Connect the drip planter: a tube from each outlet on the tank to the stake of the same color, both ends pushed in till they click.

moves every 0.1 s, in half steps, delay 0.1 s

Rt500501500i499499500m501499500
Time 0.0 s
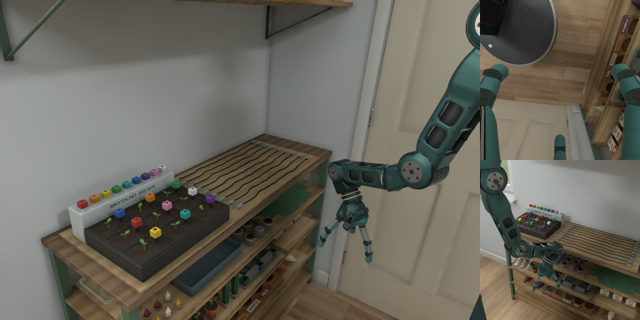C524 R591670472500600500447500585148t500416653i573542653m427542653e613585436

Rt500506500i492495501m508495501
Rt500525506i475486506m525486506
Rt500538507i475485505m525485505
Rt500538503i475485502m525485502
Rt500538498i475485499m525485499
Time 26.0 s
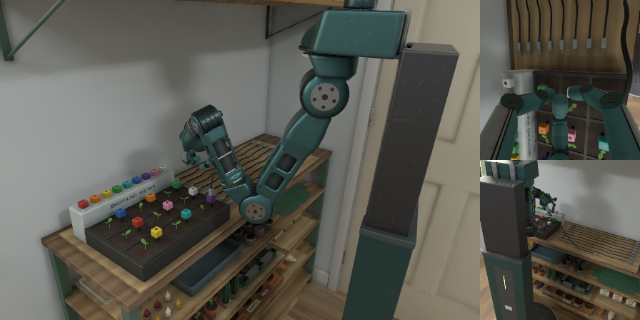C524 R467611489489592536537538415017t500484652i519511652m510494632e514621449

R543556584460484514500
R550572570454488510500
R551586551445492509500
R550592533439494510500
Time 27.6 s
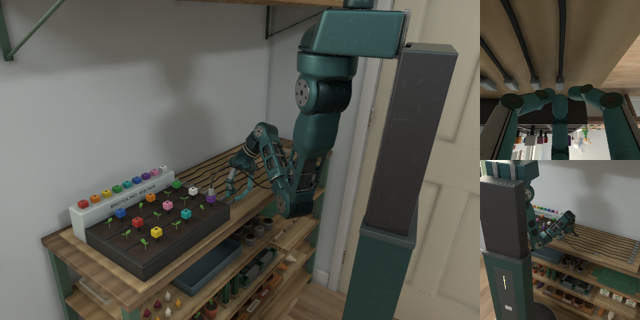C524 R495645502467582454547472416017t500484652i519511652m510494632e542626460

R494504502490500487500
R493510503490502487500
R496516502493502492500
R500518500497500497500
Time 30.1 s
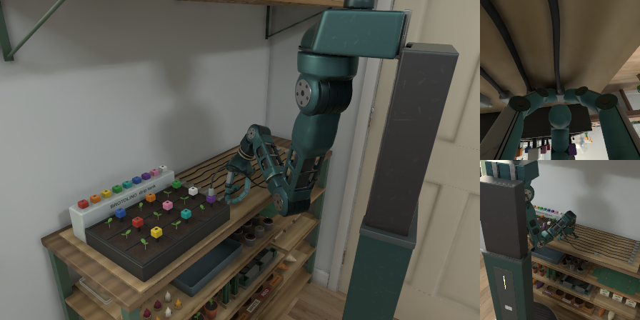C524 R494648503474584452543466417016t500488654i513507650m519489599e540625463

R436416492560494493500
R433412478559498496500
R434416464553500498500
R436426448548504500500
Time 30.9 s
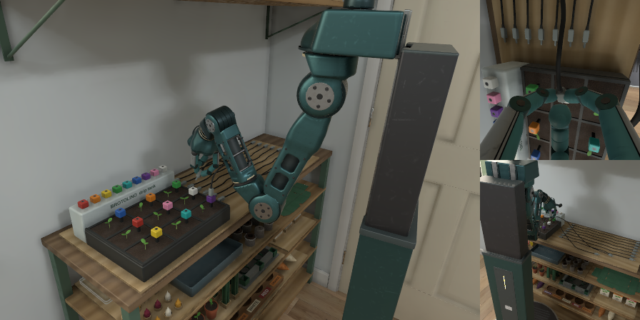C524 R468618489482596522543528414016t500488654i513507650m519489599e521623451

R472500390540506471500
R481512395546504464500
R487518406552502459500
R493522419554500457500
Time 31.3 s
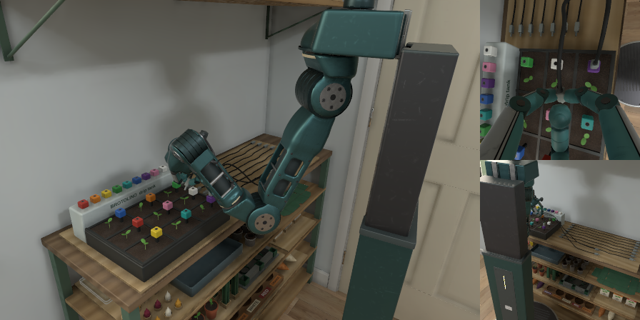C524 R463617467501586551547544424016t500488654i513507650m519489599e516621436

R497524434551498460500
R500522452542498466500
R500516468532498474500
R500508483518498486500
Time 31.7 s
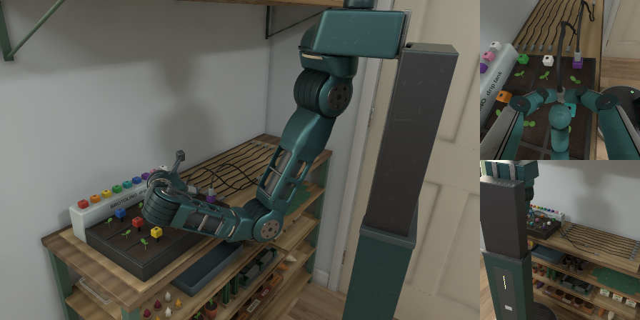C524 R462620454520561577561554442016t500488654i513507650m519489599e516619427

hold
hold
hold
hold
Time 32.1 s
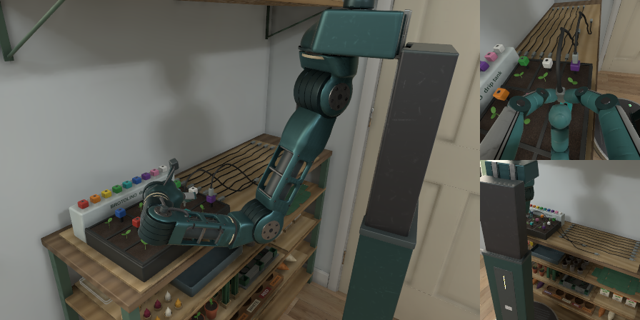C524 R462621451524549584566555449016t500488654i513507650m519489599e516619425

R503514501501500497500
R504526500502500495500
R504526498503500497500
R502520499
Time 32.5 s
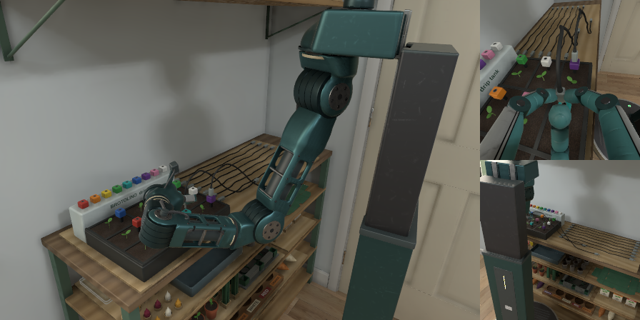C524 R463624451525549584567554449016t500488654i513507650m519489599e516619426

R500518500
R500520500
R500518500
hold
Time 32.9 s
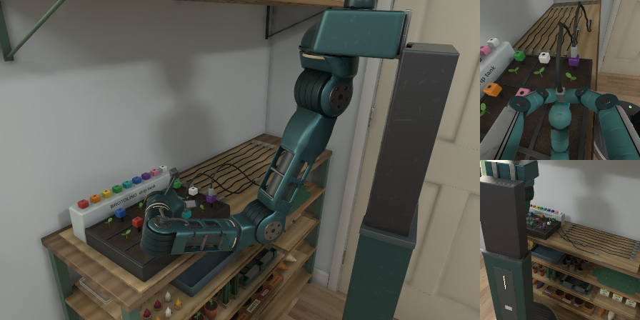C524 R463627451525547584567554450016t500488654i513507650m519489599e517620426

R501506502
R502500504
hold
R501500502
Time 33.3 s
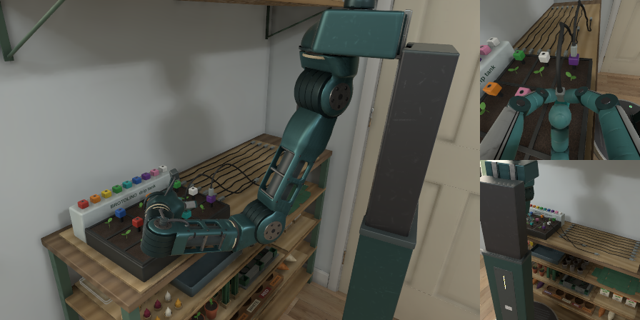C524 R463627451525548584567554450016t500488654i513507650m519489599e517620426

hold
hold
Rt500488499i510506500m497502514
Rt500483500i511506499m496503515
Rt500483500i513507500m496502514
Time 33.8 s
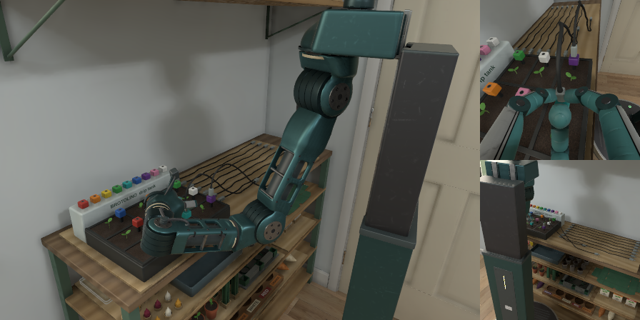C524 R463627451525548584567554449017t500486653i513508649m518489602e517620426

Rt500489498i507504502m497502511
Rt500504496i499499503m498501510
Rt500511495i495497502m498501509
Rt500511496i495497501m498501509
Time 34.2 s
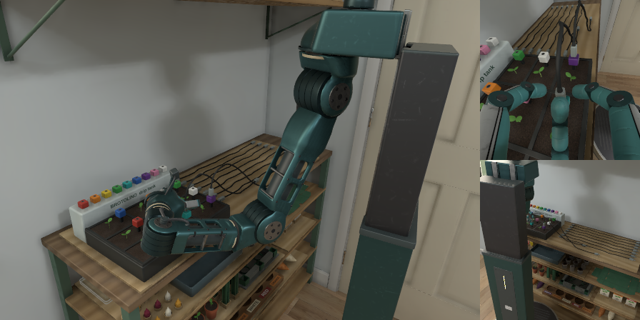C524 R463627451525548584567554449032t500471651i524514651m514492620e517620426

Rt500507498m497502509
Rt500503499m498501507
hold
hold
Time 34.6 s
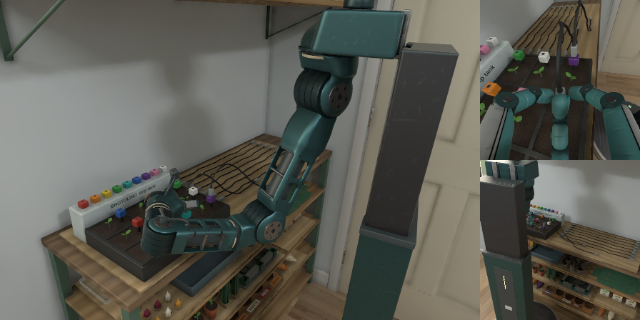C524 R463627451525548584567554449019t500482648i519511652m511494630e517620426

R502482506493500494500
R504468509489500489500t500499501
R503474507492500490500
Rt500498502
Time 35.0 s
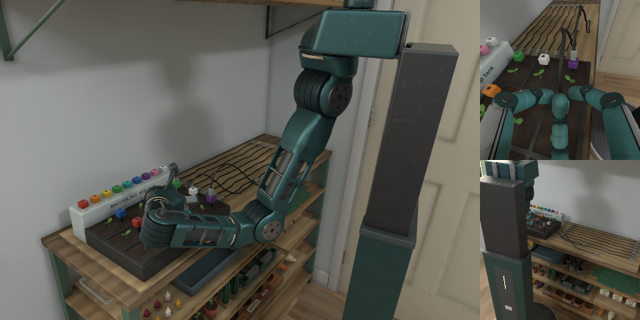C524 R464624452527550582569549447018t500483648i519511652m511494632e516620426

Rt500498502
Rt500498502
Rt500509502i491495501
Rt500521496i480488489
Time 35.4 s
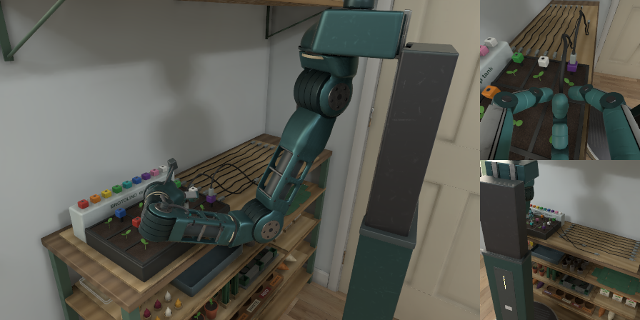C524 R464623452528551581570547446020t500480650i519511652m511494632e516619426

Rt500520495i479488487
Rt500516494i480488486
Rt500524488i480488485
Rt500527484
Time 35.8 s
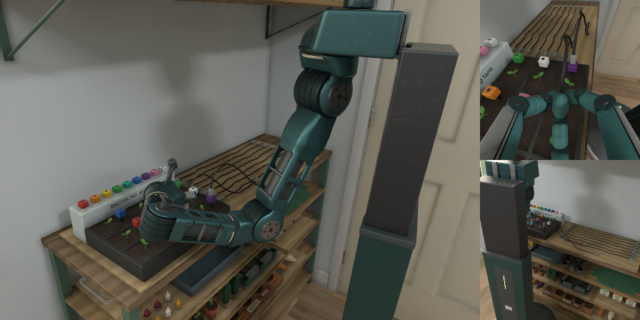C524 R464622452528551582570547447005t500492651i511506650m511494632e516619426

R502502499
hold
hold
hold
R502508499
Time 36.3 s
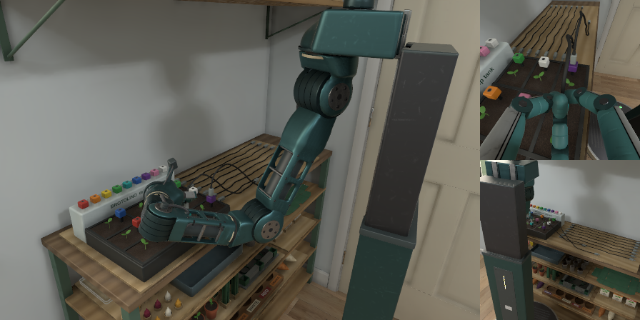C524 R464622452528551582570547447005t500494652i511506650m511494632e516619426

R502512499
R502514499
R502518499
R502522499
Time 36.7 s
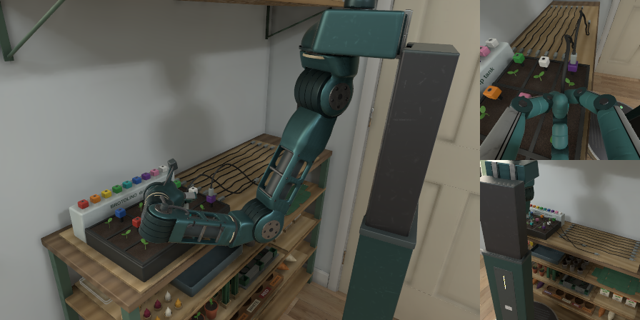C524 R464623452528550582570548447005t500494652i511506650m511494632e516619426

R503526501
R503530501
R505532502
R504526500
